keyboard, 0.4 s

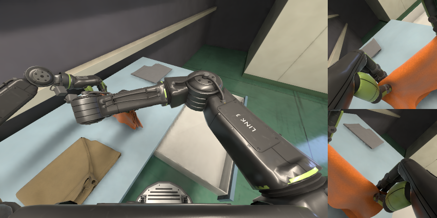R -156 368 331, 5 96 26, 32 -26 91, 4, tips 16 30 124, 21 48 125, 3 49 127, -13 47 121, -28 49 109. L -299 370 418, 20 97 16, -67 25 -70, 4, tips 17 -30 124, 21 -49 125, 4 -48 126, -13 -47 122, -28 -49 110. Base. Head 0 49. Camera 1377, 0 75 66, 100 0 0

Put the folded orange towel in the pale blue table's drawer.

R> w1 x4 L> f1 w1 x3 B -26 -2 -4.4
